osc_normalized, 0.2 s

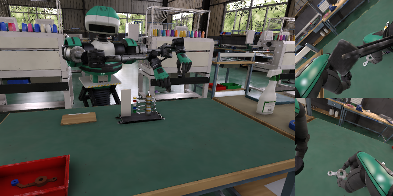R 564 210 133, 11 31 -95, 93 -36 -1, 14, tips 15 26 124, 16 66 125, 7 44 65, -10 41 58, -21 41 52. L 549 319 204, -1 0 -100, -97 23 1, 15, tips 15 -26 124, 15 -67 125, 7 -45 63, -10 -43 56, -22 -42 51. Base. Camera 1396 -486 428, -79 52 -31, 54 84 3

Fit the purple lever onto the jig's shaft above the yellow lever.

[0.034, -0.144, 0.213, 0.000, -0.004, -0.050, 0.99, 0.000, 0.000, 0.000, 0.000, 0.000, 0.000, 0.000, 0.006, -0.010, -0.005, 0.010, -0.009, -0.001, 0.003, -0.007, 0.000, 0.000, 0.000, 0.000, 0.000, 0.000, 1.00, 0.000, 0.000, 0.000, 0.000, 0.000, 0.000, 0.000, 0.000, 0.000, 0.000, 0.000, 0.000, 0.000, 0.000, 0.000, 0.000, 0.000, 0.000]
